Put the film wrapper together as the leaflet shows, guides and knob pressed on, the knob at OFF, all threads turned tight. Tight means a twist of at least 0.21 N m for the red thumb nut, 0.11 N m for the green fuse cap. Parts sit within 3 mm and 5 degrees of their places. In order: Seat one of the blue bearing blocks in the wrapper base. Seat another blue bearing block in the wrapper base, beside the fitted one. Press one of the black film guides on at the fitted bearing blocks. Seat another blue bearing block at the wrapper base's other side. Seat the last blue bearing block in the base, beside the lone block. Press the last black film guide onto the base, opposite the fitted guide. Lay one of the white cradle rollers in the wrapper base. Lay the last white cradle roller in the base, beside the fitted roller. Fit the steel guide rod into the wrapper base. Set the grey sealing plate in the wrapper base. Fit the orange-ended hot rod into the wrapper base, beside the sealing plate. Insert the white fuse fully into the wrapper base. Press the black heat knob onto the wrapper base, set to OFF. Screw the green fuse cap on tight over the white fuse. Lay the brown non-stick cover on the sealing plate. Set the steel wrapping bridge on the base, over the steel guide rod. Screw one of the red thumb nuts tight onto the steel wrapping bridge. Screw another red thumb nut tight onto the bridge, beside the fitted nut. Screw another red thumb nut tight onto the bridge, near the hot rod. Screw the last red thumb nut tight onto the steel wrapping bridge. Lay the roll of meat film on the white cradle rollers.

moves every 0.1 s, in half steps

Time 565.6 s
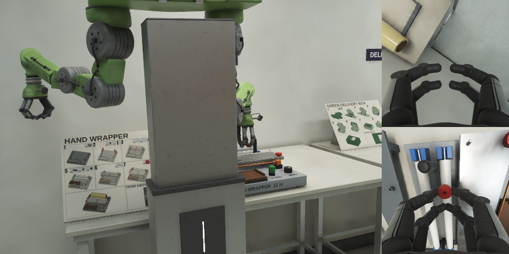C509 R564583620500600501530501405020t518482646i518517646m482505646r482495646e537534549 L337538584500600500440500420014t518515631i518485631m482485630r482515631e397498540

R542494480501462498500
R540496480500462500500
R542494482500462500500
R542496480499462497500
R540496480499462497500
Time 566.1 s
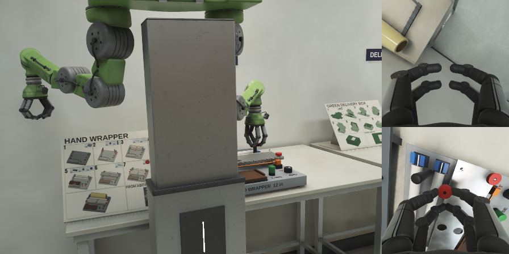C509 R575582616500600501561501421020t518482646i518517646m482505646r482495646e539531548 L337538584500600500440500420014t518515631i518485631m482485630r482515631e397498540

R540496480500464500500
R540496480500464500500
R542496480501462498500
R540496480501462498500
R535498482500468500500
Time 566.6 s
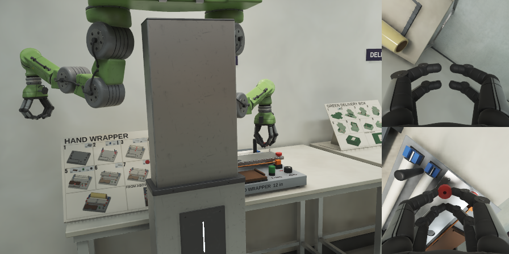C509 R585581611500600502584501446020t518482646i518517646m482505646r482495646e540529548 L337538584500600500440500420014t518515631i518485631m482485630r482515631e397498540

R530502487498474499500
R518512491498484499500
R508518496
R501516498
hold
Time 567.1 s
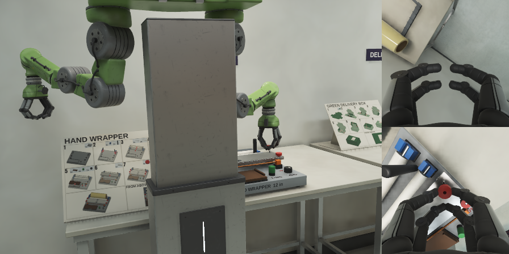C509 R588584610500600501589500454020t518482646i518517646m482505646r482495646e541529549 L337538584500600500440500420014t518515631i518485631m482485630r482515631e397498540

hold
hold
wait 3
R504502506502500501500
R508504513
R508504513
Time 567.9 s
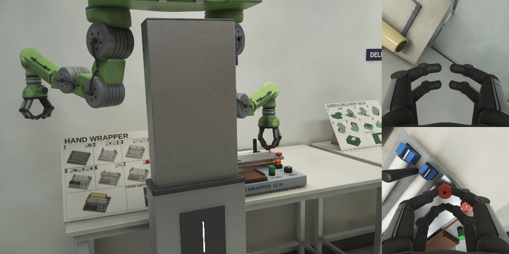C509 R589584611500600501589501454020t518482646i518517646m482505646r482495646e542529550 L337538584500600500440500420014t518515631i518485631m482485630r482515631e397498540

R505504510
R503504505
R502504501
R501504496
R501504496
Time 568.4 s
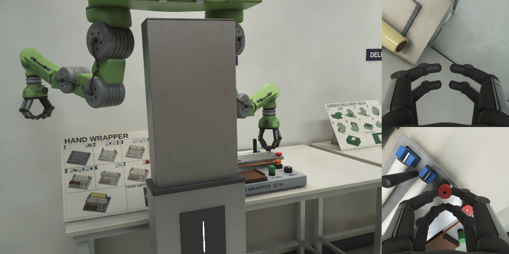C509 R590586613500600502589501454020t518482646i518517646m482505646r482495646e543529551 L337538584500600500440500420014t518515631i518485631m482485630r482515631e397498540

R501506498
R501506498
R501506498
hold
hold
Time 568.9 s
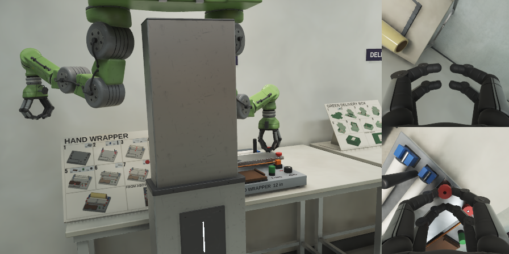C509 R590587613500600501589501454020t518482646i518517646m482505646r482495646e543530551 L338538584500600500440500420014t518515631i518485631m482485630r482515631e397498540

hold
R503506499
R503512499
R501510498
R501504498500502500500
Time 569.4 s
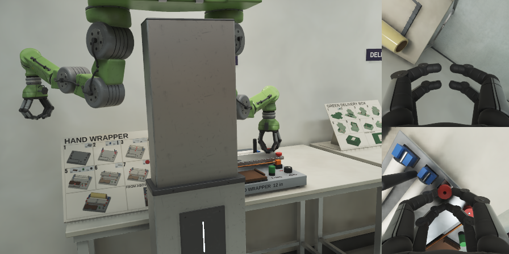C509 R589588613500600502589501454020t518482646i518517646m482505646r482495646e543531551 L337539584500600500440500420014t518515631i518485631m482485630r482515631e397498540

R500502500500522500500
R497502501500546500500e498502499
R494502506500574500500
R492502510500596500500
R494502513500608500500
